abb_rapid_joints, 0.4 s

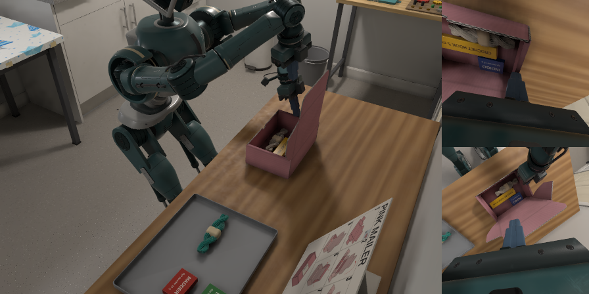R joints 111 18 -74 65 -72 104 -107, 510 -53 1128, 4 29 -96, 30 91 28, 0. L joints 113 33 -113 111 84 -69 79, 480 112 894, 35 -1 -94, 0 100 -1, 0. Torso joints 292. Base. Camera 872 -1025 1682, -41 66 -63, 85 53 0
T_ROB_R: MoveAbsJ [110.9,18.3,-73.7,65.2,-71.5,103.8,-106.7], vmax, fine, tool0;
T_ROB_R: g_MoveTo 0.0;
T_ROB_L: MoveAbsJ [112.9,33.1,-113.2,111.1,84.1,-68.6,78.6], vmax, fine, tool0;
T_ROB_L: g_MoveTo 0.0;
Set_torso [292.2];
Set_base [0.0,0.0,0.0];

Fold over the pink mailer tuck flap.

T_ROB_R: MoveAbsJ [111.1,6.6,-73.6,36.4,-74.8,106.3,-140.2], vmax, fine, tool0;
T_ROB_L: MoveAbsJ [112.0,33.0,-113.8,110.7,83.6,-67.9,78.5], vmax, fine, tool0;
Set_torso [291.3];
Set_base [0.0,-0.1,0.0];
